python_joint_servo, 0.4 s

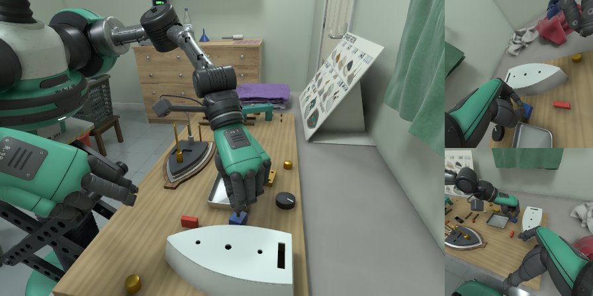R joints 144 105 -120 125 -76 67 -144, 419 -288 153, -17 57 -80, 98 2 -20, 96, tips 15 -9 124, 23 102 126, 7 103 125, -10 40 66, -21 39 60. L joints 113 -6 -115 57 111 -34 3, 607 -195 62, 4 -6 -100, -57 82 -7, 0, tips 15 -40 121, 17 -54 122, 6 -44 71, -10 -41 62, -21 -39 56. Torso joints 174. Base. Camera 669 -533 364, -21 85 -48, 98 21 -4
right.servo_j([2.513, 1.830, -2.088, 2.188, -1.325, 1.170, -2.515])
right.gripper.move(0.096)
right.move_thumb(0.015, -0.009, 0.124)
right.move_index(0.023, 0.102, 0.126)
right.move_middle(0.007, 0.103, 0.125)
right.move_ring(-0.010, 0.040, 0.066)
right.move_little(-0.021, 0.039, 0.060)
left.servo_j([1.965, -0.105, -2.001, 0.987, 1.940, -0.596, 0.059])
left.gripper.move(0.000)
left.move_thumb(0.015, -0.040, 0.121)
left.move_index(0.017, -0.054, 0.122)
left.move_middle(0.006, -0.044, 0.071)
left.move_ring(-0.010, -0.041, 0.062)
left.move_little(-0.021, -0.039, 0.056)
torso.move(0.174)
base.move(0.000, 0.000, 0.000)

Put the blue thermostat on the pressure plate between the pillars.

right.servo_j([2.511, 1.828, -2.092, 2.187, -1.327, 1.166, -2.516])
right.move_index(0.024, 0.103, 0.126)
right.move_middle(0.006, 0.103, 0.125)
left.servo_j([1.896, -0.094, -1.903, 0.927, 1.947, -0.657, -0.111])
left.move_thumb(0.016, -0.038, 0.123)
left.move_index(0.016, -0.055, 0.124)
left.move_middle(0.006, -0.044, 0.066)
left.move_ring(-0.010, -0.041, 0.059)
left.move_little(-0.021, -0.040, 0.053)
torso.move(0.175)
